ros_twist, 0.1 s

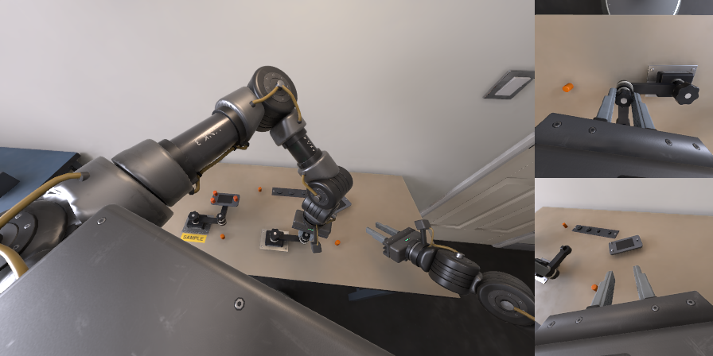R 498 -198 112, 53 62 -57, 77 -64 1, 34. L 387 7 82, -1 0 -100, -11 99 0, 28. Head 25 52. Camera 118 32 701, 56 27 -78, 43 -90 0

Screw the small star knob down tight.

right_twist: {linear: {x: 0.000, y: 0.000, z: 0.000}, angular: {x: 0.00, y: 0.00, z: 0.00}}
right_gripper: {position: 0.034}
left_twist: {linear: {x: 0.000, y: 0.000, z: 0.000}, angular: {x: 0.00, y: 0.00, z: 0.00}}
left_gripper: {position: 0.043}
head: {pan: 0.00, tilt: 0.00}
